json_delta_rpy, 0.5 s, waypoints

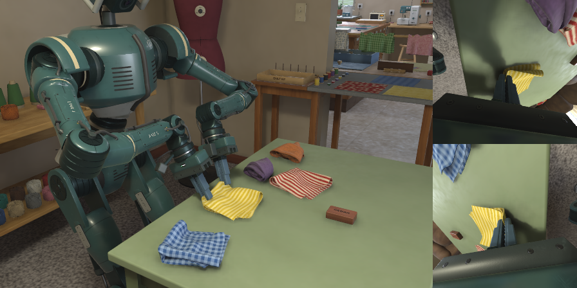R 384 -39 829, 46 10 -88, -88 0 -47, 3. L 383 59 832, 44 -26 -86, 89 0 46, 3. Base. Camera 974 -866 1362, -52 78 -35, 83 55 -2

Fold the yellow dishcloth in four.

{"right": {"position": {"x": 0.9, "y": 0.0, "z": -0.1}, "grip": 0.28}, "left": {"position": {"x": 0.1, "y": 0.1, "z": 0.2}, "rotation": {"roll": 0.0, "pitch": -0.1, "yaw": 0.0}, "grip": 0.27}, "base": {"forward": 0.2, "left": 0.2, "turn_left": 0.0}}
